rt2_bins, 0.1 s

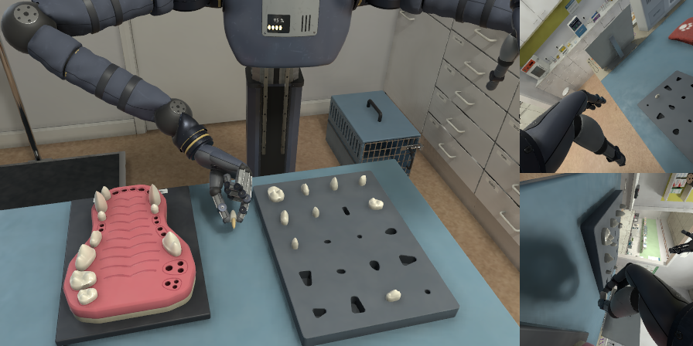R 487 -143 58, 81 1 -59, -1 100 0, 1, tips 15 36 125, 16 59 126, 6 44 66, -10 41 59, -21 40 53. L 546 274 324, 0 0 -100, -100 0 0, 96, tips 15 12 123, 21 -106 124, 4 -106 125, -13 -107 122, -28 -104 102. Base. Camera 1133 -159 682, -77 8 -63, 8 100 2

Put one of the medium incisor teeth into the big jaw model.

0 127 126 134 126 137 142 255 128 128 128 128 128 128 128 128 127 128 128 128 128 129 127 128 128 128 128 128 128 0 128 128 128 128 128 128 128 128 128 128 128 128 128 128 128 128 128 128
